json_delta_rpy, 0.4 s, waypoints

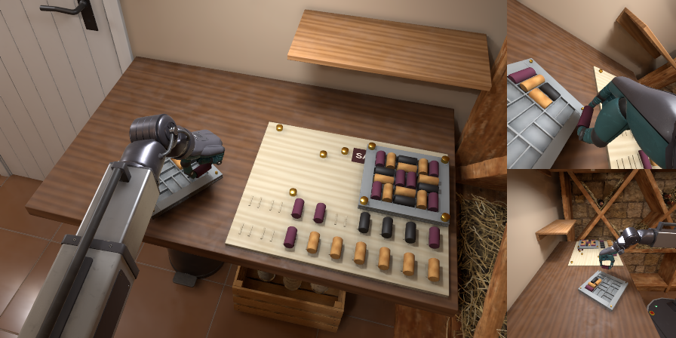R 739 -173 936, 3 -1 -100, 73 -68 2, 20, tips 15 15 122, 16 69 123, 7 32 72, -8 28 66, -16 30 57. Base. Camera 42 -300 1725, 66 1 -75, 1 -100 0

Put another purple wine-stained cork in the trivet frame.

{"arm": {"position": {"x": 23.8, "y": 18.8, "z": -13.4}, "rotation": {"roll": 0.7, "pitch": 1.4, "yaw": -7.6}, "grip": 0.06, "thumb": {"thumb_x": 0.1, "thumb_y": 10.0, "thumb_z": -2.0}, "index": {"index_x": 0.6, "index_y": -11.4, "index_z": -1.4}, "middle": {"middle_x": 0.0, "middle_y": 1.2, "middle_z": -1.8}, "ring": {"ring_x": 0.0, "ring_y": 0.9, "ring_z": -2.7}, "little": {"little_x": 0.1, "little_y": 0.8, "little_z": -0.3}}}
